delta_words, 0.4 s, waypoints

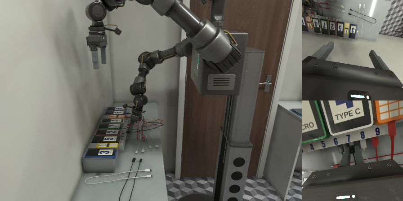R -141 662 1277, -35 94 0, -1 0 100, 15. L -221 163 919, 0 100 0, -6 0 -100, 110. Base. Camera 1502, 0 34 94, 100 0 0

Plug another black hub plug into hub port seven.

R left 16 near 1 close 7 L right 0 tipaway 0 B500500500
